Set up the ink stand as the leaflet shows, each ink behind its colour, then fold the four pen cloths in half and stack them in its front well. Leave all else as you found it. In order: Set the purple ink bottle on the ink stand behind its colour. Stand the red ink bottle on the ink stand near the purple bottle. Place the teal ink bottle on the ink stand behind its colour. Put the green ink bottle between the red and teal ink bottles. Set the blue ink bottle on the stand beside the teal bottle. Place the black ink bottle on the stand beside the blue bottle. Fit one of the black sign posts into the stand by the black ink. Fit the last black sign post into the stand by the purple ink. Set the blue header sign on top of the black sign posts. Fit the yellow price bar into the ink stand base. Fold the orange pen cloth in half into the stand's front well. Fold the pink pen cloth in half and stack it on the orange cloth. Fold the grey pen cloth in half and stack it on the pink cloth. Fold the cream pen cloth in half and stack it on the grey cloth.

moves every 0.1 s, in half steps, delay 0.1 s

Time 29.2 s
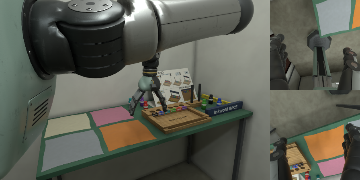C515 R512565423495600500402495483126t500425645i523574647m500574647r477574647e560482367 L379512425501600500599499513126t500576645i523426647m500426647r477426647e336431362

R509498497501504496500e496488501
R507500495501504496500
R507500495
R505500496501502497500
R503500497501502497500
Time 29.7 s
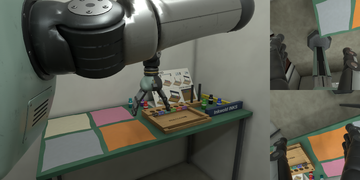C515 R515565422499600500401499486126t500425645i523574647m500574647r477574647e560481366 L379512425501600500599499513126t500576645i523426647m500426647r477426647e336431362

R501500497
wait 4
R499500496
hold
R499500496
R499502496
hold
hold
B501499500
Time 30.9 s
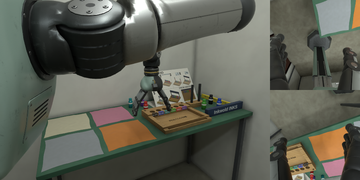C515 R515565422500600500401500487126t500425645i523574647m500574647r477574647e560481366 L379512425501600500599499513126t500576645i523426647m500426647r477426647e336431362

B502495501
B504489503
B507483505
B509478506
B511473507
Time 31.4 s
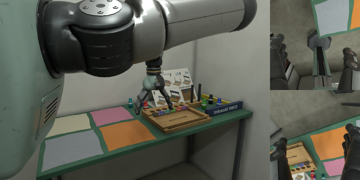C515 R519564425500600500401500486126t500425645i523574647m500574647r477574647e563481370 L382511427501600500599499514126t500576645i523426647m500426647r477426647e339431363

B514468509
B516463510
B517459511
B519454512
B521450513
